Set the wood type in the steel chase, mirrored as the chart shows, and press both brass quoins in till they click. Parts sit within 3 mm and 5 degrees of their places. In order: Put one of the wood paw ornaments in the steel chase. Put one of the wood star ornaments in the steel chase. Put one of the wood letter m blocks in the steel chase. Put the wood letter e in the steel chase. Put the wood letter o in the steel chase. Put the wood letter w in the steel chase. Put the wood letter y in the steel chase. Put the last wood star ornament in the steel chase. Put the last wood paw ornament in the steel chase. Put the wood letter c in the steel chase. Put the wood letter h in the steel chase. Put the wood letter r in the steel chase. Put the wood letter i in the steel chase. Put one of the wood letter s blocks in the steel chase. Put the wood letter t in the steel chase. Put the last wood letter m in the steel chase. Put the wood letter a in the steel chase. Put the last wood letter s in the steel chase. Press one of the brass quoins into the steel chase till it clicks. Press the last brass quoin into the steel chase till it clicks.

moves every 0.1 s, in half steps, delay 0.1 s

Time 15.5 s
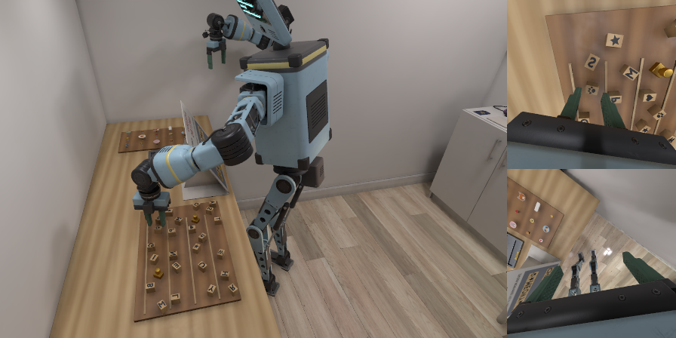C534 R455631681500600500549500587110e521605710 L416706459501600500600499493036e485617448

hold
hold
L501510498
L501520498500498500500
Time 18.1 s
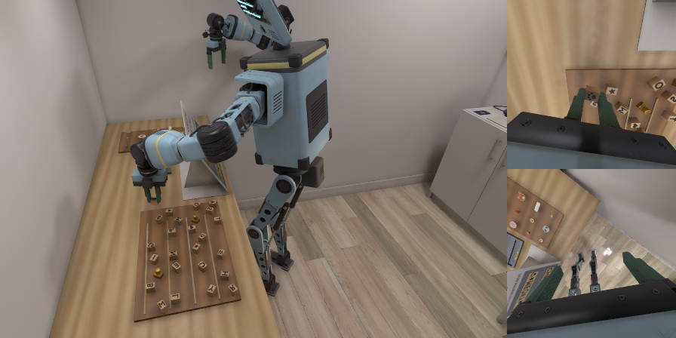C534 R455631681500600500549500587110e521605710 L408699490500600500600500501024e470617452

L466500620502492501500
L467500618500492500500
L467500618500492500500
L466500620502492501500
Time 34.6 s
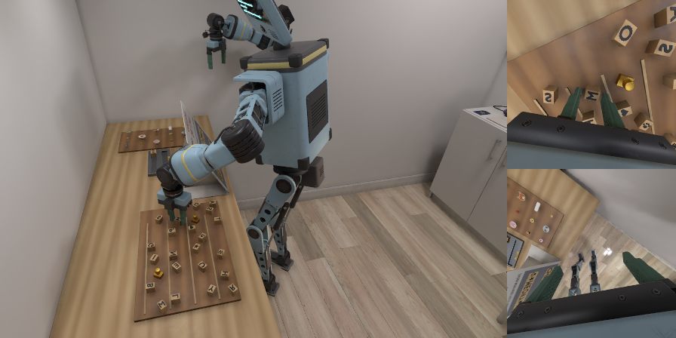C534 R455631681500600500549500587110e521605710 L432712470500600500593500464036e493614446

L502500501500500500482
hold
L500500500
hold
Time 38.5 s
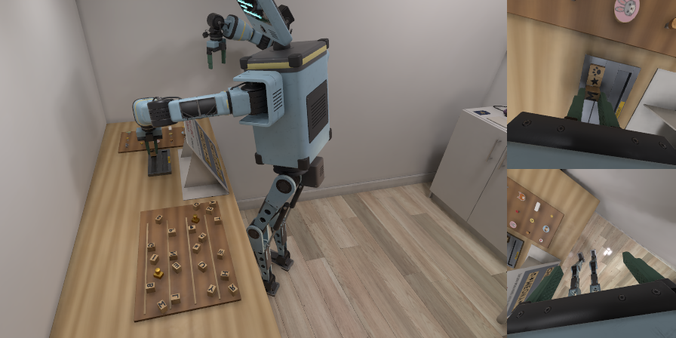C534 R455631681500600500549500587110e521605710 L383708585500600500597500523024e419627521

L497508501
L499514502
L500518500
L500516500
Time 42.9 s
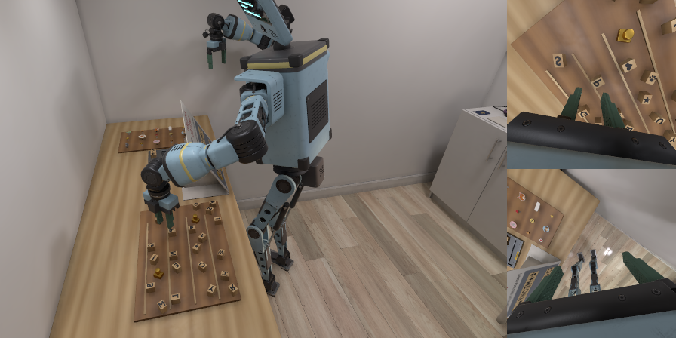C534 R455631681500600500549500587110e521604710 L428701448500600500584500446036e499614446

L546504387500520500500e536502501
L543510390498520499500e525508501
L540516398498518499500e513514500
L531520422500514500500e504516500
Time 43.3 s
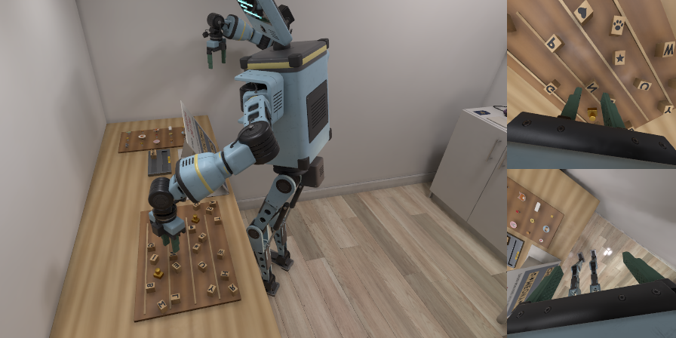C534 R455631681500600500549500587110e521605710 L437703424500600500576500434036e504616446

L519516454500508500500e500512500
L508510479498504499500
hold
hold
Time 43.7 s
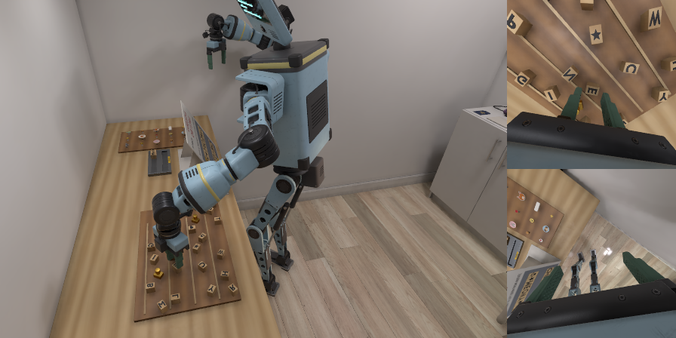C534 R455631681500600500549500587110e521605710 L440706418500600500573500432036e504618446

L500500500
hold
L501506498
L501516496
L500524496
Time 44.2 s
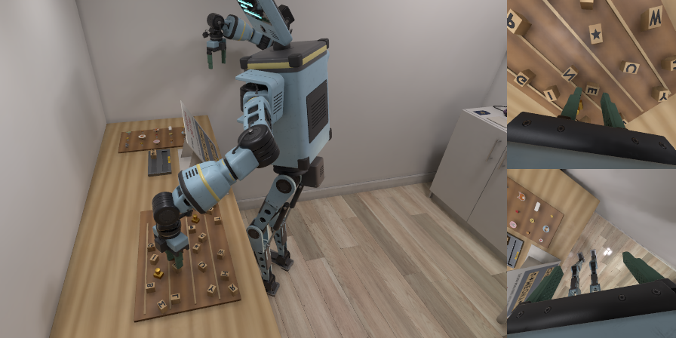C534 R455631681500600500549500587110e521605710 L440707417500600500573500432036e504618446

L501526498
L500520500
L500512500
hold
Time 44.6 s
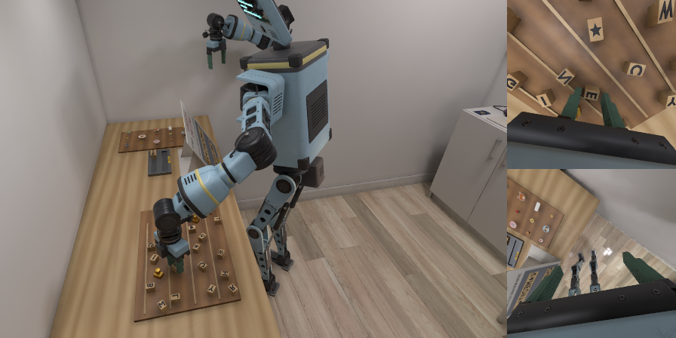C534 R455631681500600500549500587110e521605710 L440712417500600500573500432036e502620446

hold
L500500500500500500482
hold
hold
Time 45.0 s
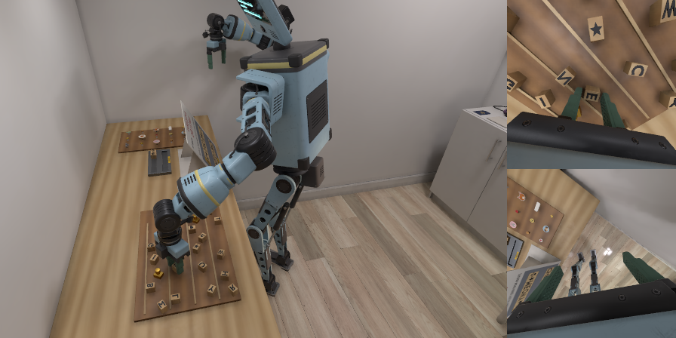C534 R455631681500600500549500587110e521605710 L440712417500600500573500432025e502620446

hold
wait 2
L500482500
L499464502
L497450509500498500500e517482500
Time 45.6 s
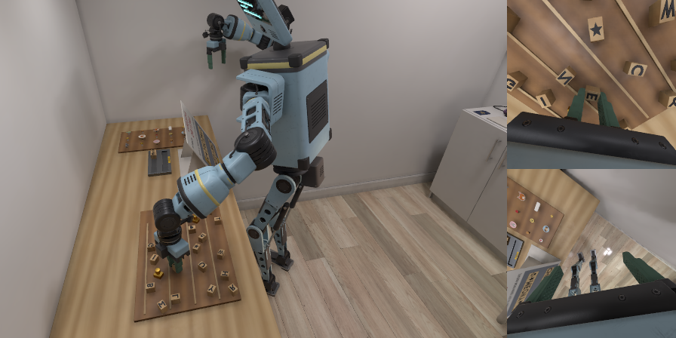C534 R455631681500600500549500587110e521605710 L440709417500600500573500432024e503618446

L492448523500496500500e517480500
L478464554500490500500e506480500
L466484586500484500500e494484500
L456496607500482500500e477488500
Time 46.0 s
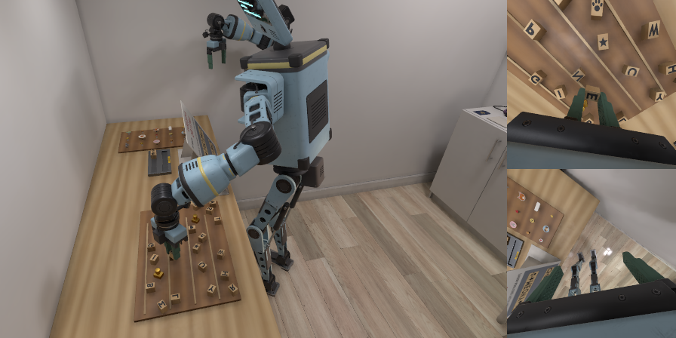C534 R455631681500600500549500587110e521605710 L437700426500600499577500436024e505614446

L453498617502480501500e468492499
L451500621502480501500e460500500
L453500621500478500500e448504502
L453502621500478500500e438506505
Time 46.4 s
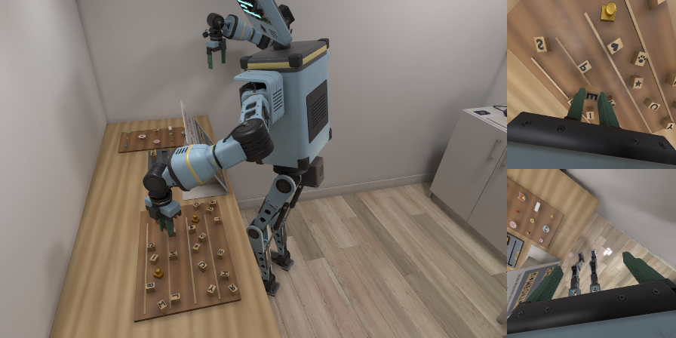C534 R455631681500600500549500587110e521605710 L426700452500600500586500448024e496613446

L453502621502478501500e433508507
L451500621502478501500e425512513
L454500619500478500500e418514519
L454502619500478500500
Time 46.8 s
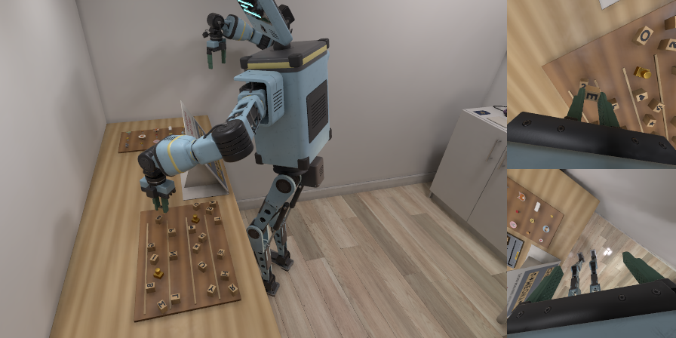C534 R455631681500600500549500587110e521605710 L416700479500600500593500463024e479616449

L453500621502478501500
L457500623502478501500
L459500623499480502500
L461500624499480502500
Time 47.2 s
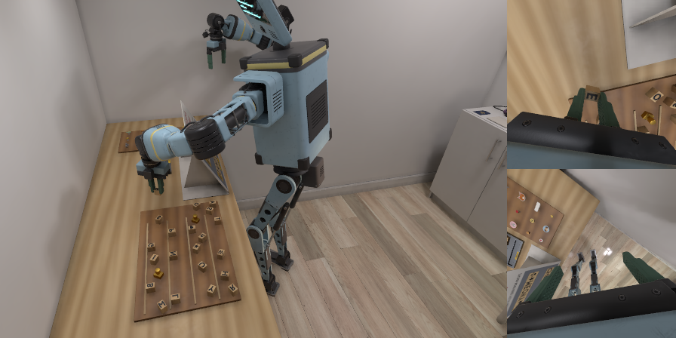C534 R455631681500600500549500587110e521605710 L407700506500600500598500479024e458618459

L461502622500478500500
L459502621502478501500e411506578
L461500624502478501500
L461498624500478500500
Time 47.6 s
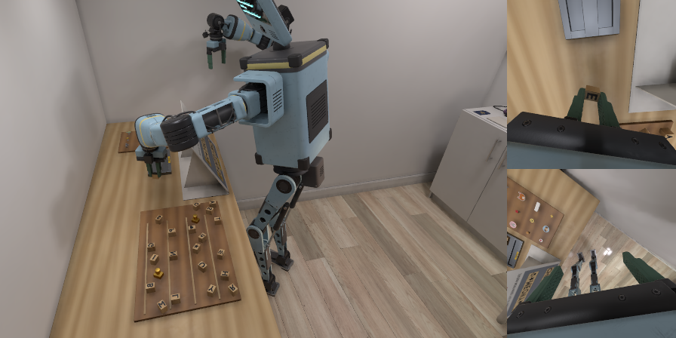C534 R455631681500600500549500587110e521605710 L398700534500600500600500495024e438620476

L462502620500480500500
L459504621501480503500
L462508620501478503500
L465516613500480500500
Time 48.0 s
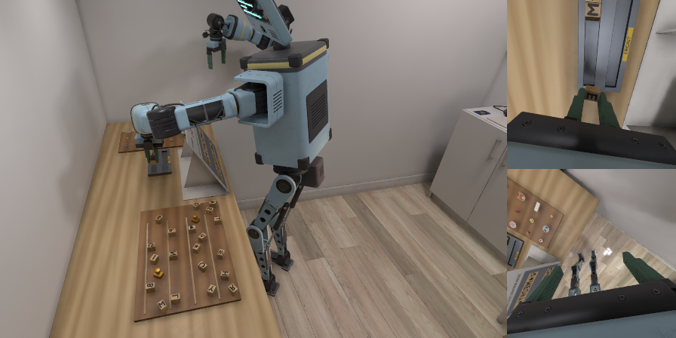C534 R455631681500600500549500587110e521605710 L390701561500600500599500512024e424623499

L468522599500484500500
L477520568501490503500
L488516534501494503500
L497518509
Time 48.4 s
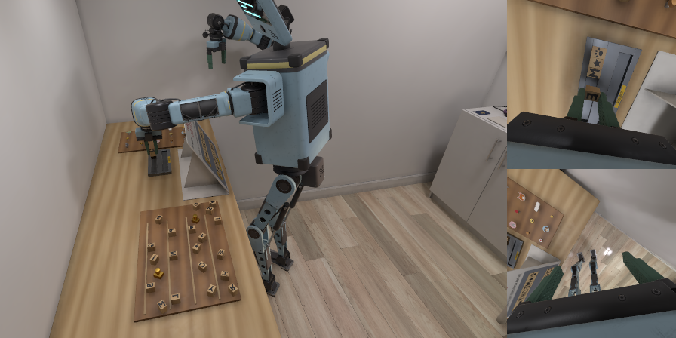C534 R454631681500600500549500587110e521605710 L384705580500600500597500523024e420627516

L500520500
L499512497
L498504499
Le499492504
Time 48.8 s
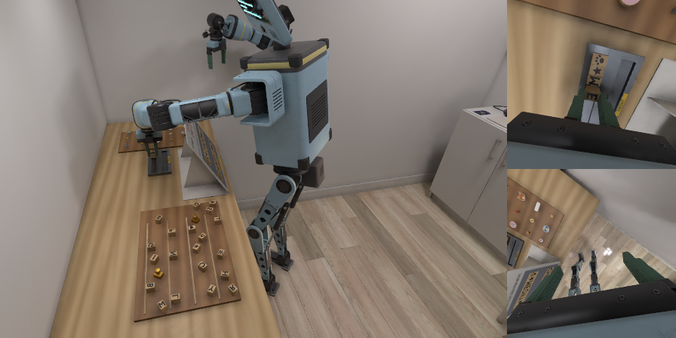C534 R455631681500600500549500587110e521605710 L384708581500600500597500523024e420628516

hold
hold
L502506501
L500508504
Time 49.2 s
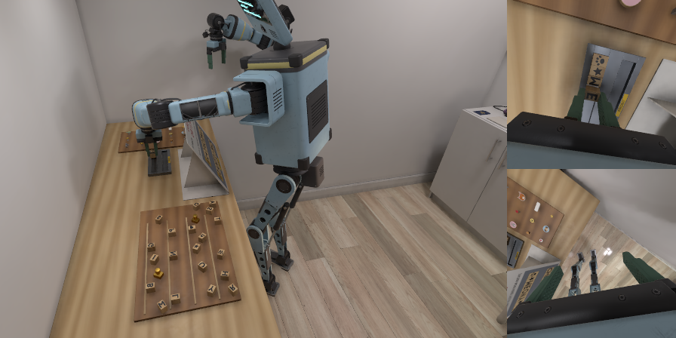C534 R455631681500600500549500587110e521605710 L384708581500600500597500523024e420627517

L499512502
L500516500
L500516500
L499512502
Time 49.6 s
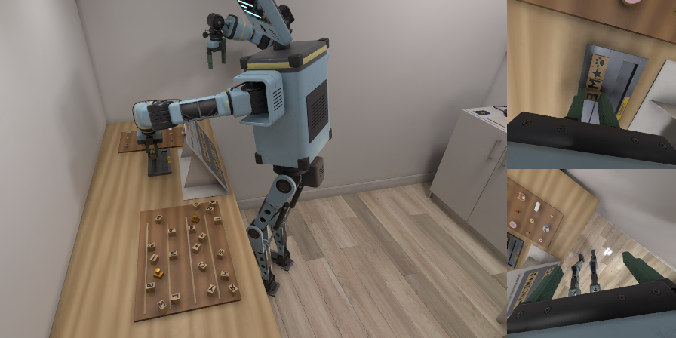C534 R455631681500600500549500587110e521605710 L384711581500600500597500523024e420629518

L499508502
L499504502
L499500502
hold
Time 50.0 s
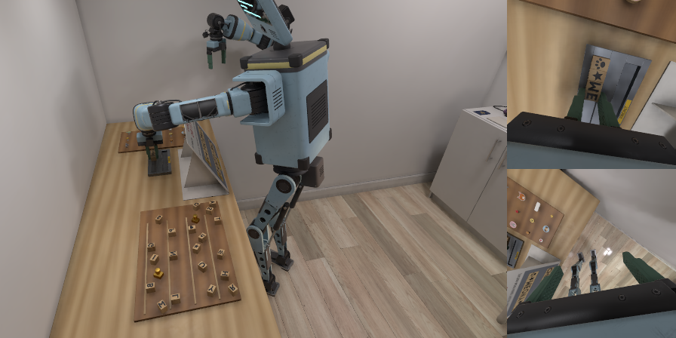C534 R455631681500600500549500587110e521605710 L383712582500600500597500523024e420630519

hold
L500500500500500500512
hold
hold
hold
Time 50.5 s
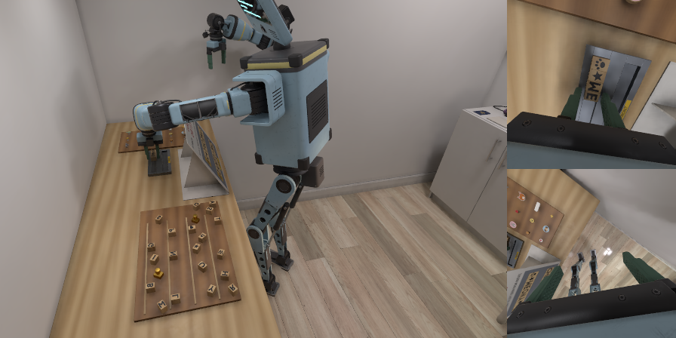C534 R455631681500600500549500587110e521605710 L383712582500600500597500523036e420630519

L500492500
L500476500
L501460496
L505450487500498500500
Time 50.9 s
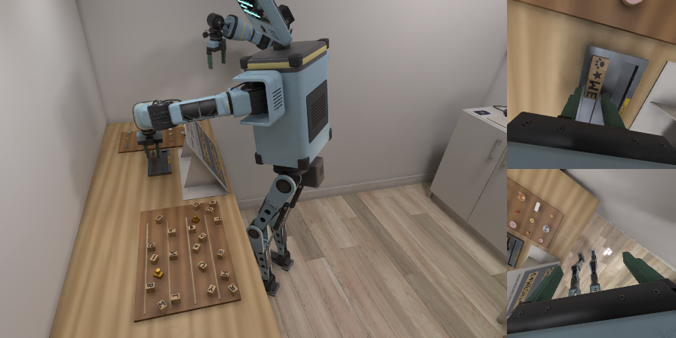C534 R455631681500600500549500587110e521605710 L384709582500600500597500523036e420627517

L514458462500494500500
L525476426500488500500
L533490399500484500500
L540498385501482498500
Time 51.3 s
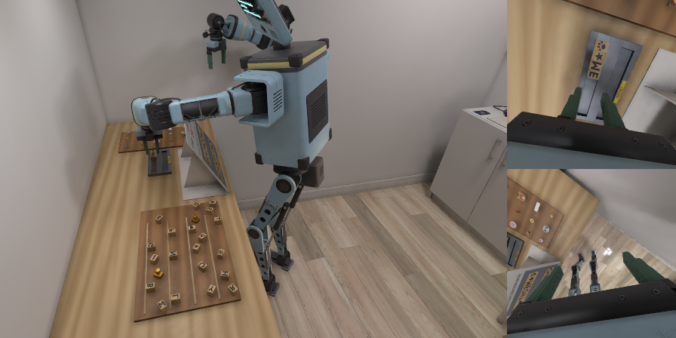C534 R455631681500600500549500587110e521605710 L387701570499600500596501530036e424623501

L542500379501480498500
L543500377498480499500
L543500377498482499500
L542500379501482498500
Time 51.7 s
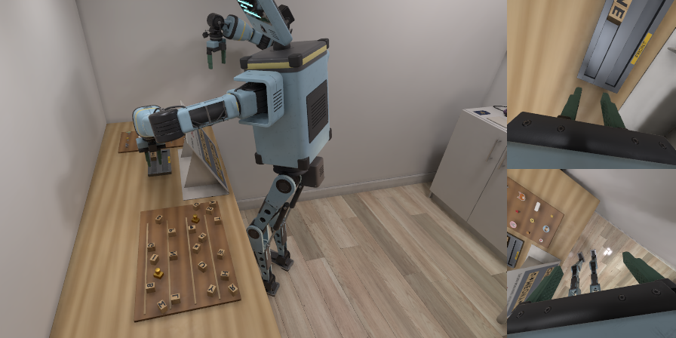C534 R455631681500600500549500587110e521605710 L396701543500600500590500543036e437621477

L545500378500480500500
L548500381498480499500
L551500380499482497500
L552498383500482500500e600486437
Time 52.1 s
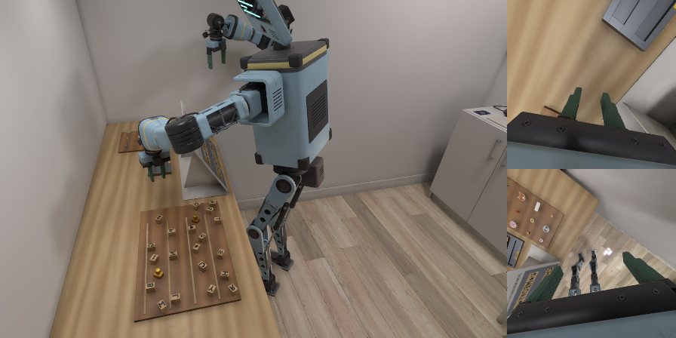C534 R455631681500600500549500587110e521605710 L407701516500600500583500556036e457618459

L561498388500480500500e605488447
L572500397500480500500e610488455
L589502414498482499500e614484463
L607504441500482500500e614480474
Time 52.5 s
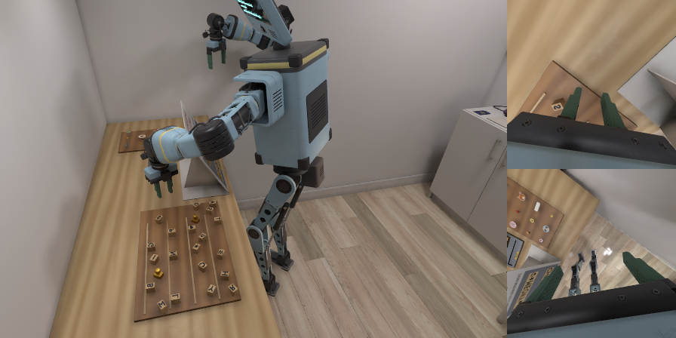C534 R455631681500600500549500587110e521605710 L419701494500600500575500567036e476615450

L612510475500482500500e599480485
L600516511500482500500e566486495
L572518531500486500500e530494498
L538514529501492498500e504500500
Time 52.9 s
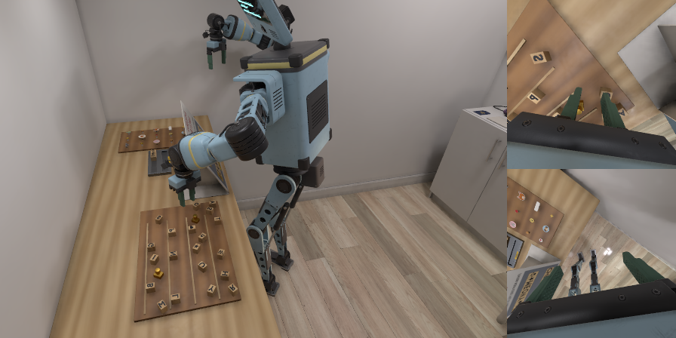C534 R455631681500600500549500587110e521604710 L444704489499600500564500577036e498611446

L515512516
hold
L499500502500500500500
hold
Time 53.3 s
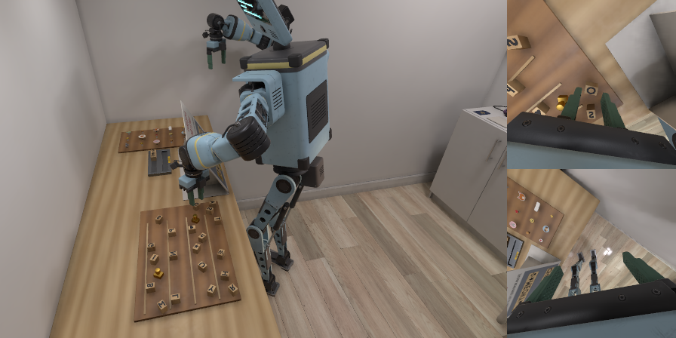C534 R454631681500600500549500587110e521605710 L447706492500600500562500578036e497612446

hold
L501510498500498500500
L501522496
L503526497
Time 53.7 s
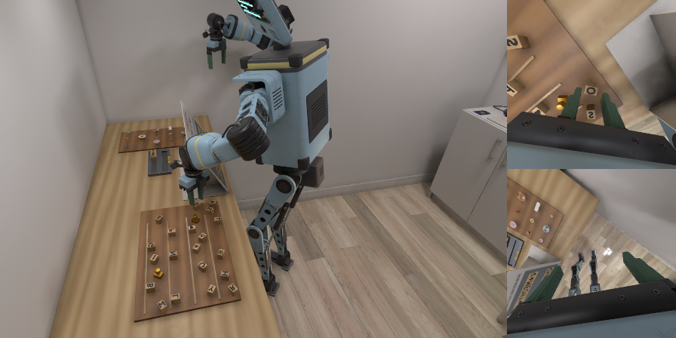C534 R455631681500600500549500587110e521605710 L447707492500600500561500579036e496612446

L501524498
L500516500
L500508500
hold
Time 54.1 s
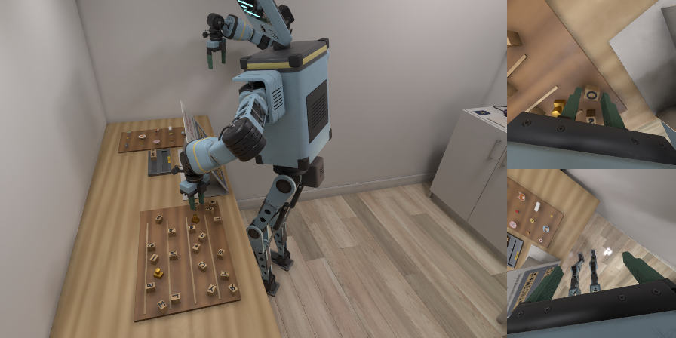C534 R455631681500600500549500587110e521605710 L447712491500600500561500579036e493613446

L500500500
L500500500500500500482
hold
L500500500
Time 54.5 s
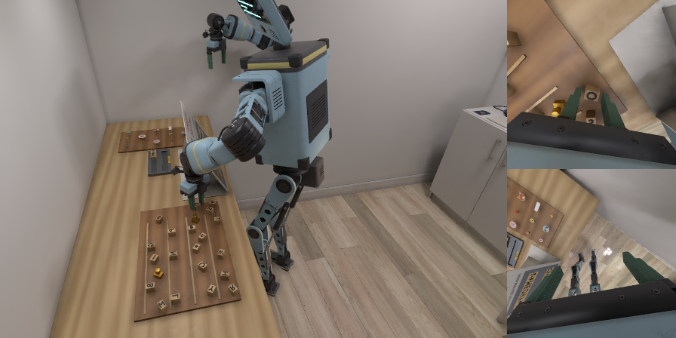C534 R455631681500600500549500587110e521605710 L447712491500600500561500579025e493613446

hold
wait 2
L500482500
L498464499
L495452492e532492499
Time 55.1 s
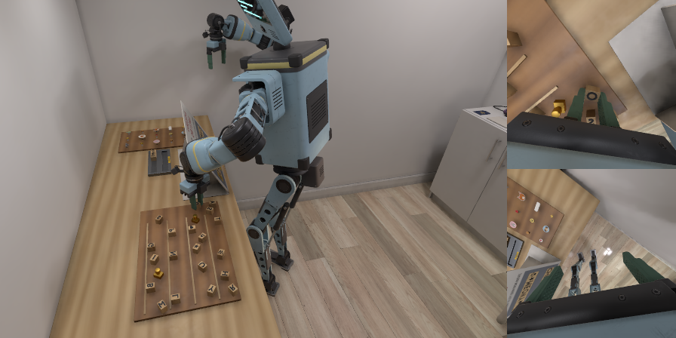C534 R455631681500600500549500587110e521605710 L447710491500600500561500579024e494612446

L485448482498504499500e530494498
L455462471500510500500e502498501
L424484468500514500500e461504503
L398498492500516500500e421516507
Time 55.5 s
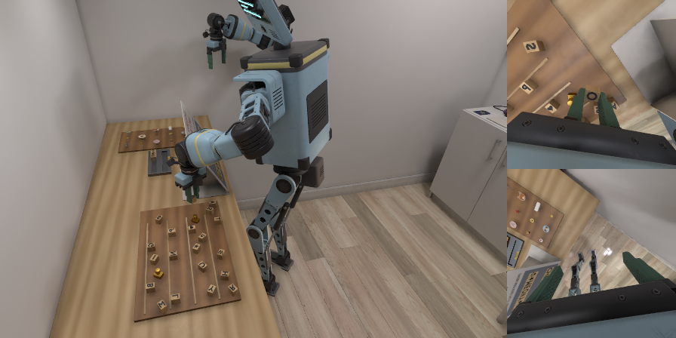C534 R455631681500600500549500587110e521605710 L440700486500600500565500576024e496611446

L387500524500518500500e394526516
L396502556498520499500
L411500580499520502500
L429500600499518502500
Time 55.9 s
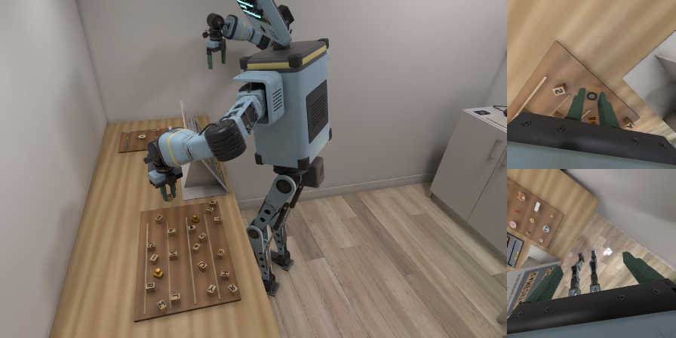C534 R454631681500600500549500587110e521605710 L417700494501600500575500566024e471616452

L443500609500518500500
L450502614500520500500
L453500615502520501500
L455500616502520501500
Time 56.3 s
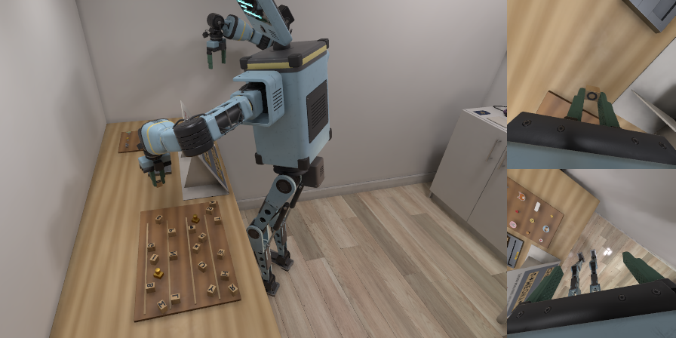C534 R455631681500600500549500587110e521605710 L406700516501600499583500555024e454618461

L456500618500520500500e414508583
L458502619500520500500e420504590
L456500618501518503500
L459504617500518500500
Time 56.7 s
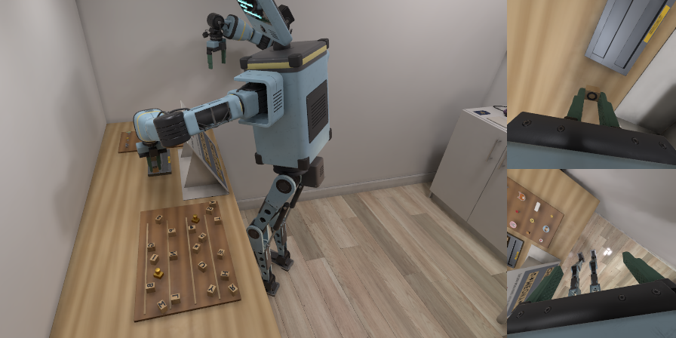C534 R455631681500600500549500587110e521605710 L396700542501600500591500542024e435621479

L460508615500520500500
L462516608502518501500
L467520595501516503500
L477520562499510502500
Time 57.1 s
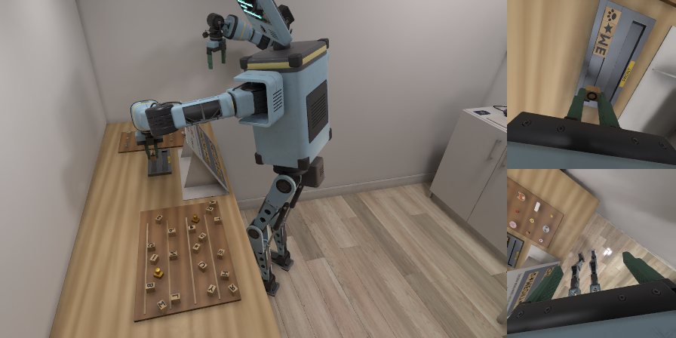C534 R455631681500600500549500587110e521605710 L388702567501600500596499529024e423624502

L488516532499506502500
L496518511502502501500
L499520502
L499514497
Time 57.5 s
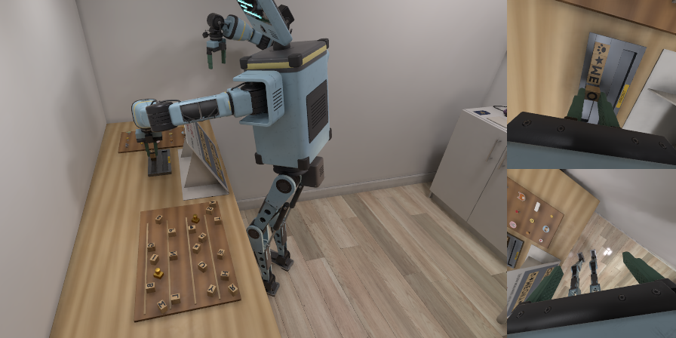C534 R455631681500600500549500587110e521605710 L385707577500600500597500524024e421628512

hold
hold
hold
L502504501
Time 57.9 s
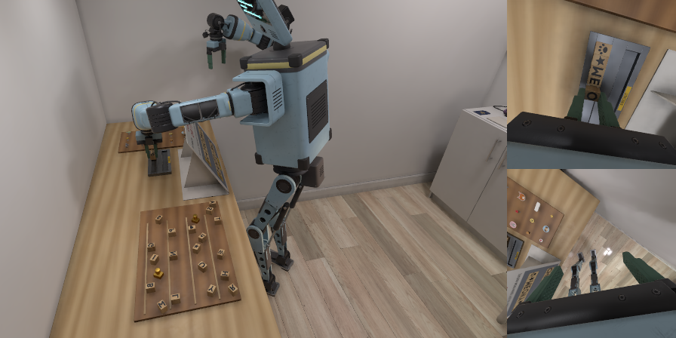C534 R455631681500600500549500587110e521605710 L385708576500600500597500524024e421628512

L502510501
L500516500
L500518500
L500516500
